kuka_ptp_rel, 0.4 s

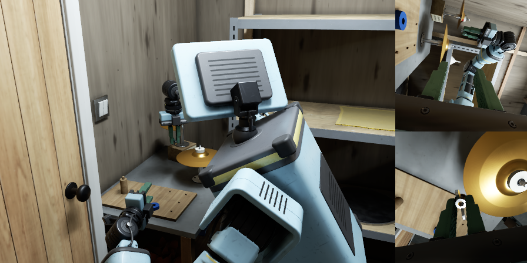R joints 143 62 -94 103 -76 103 -83, 479 -356 193, 1 -1 -100, -82 -57 0, 15. L joints 63 37 -44 120 -65 32 -144, 435 -4 148, 8 -99 8, 0 8 100, 40. Torso joints 372. Base. Camera -47 956 726, 29 -90 -33, -95 -30 -2

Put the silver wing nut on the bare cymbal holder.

R: PTP_REL {A1 1.52, A2 6.23, A3 3.15, A4 3.80, A5 1.32, A6 5.09, A7 -17.88}
R: GRIP(0.1)
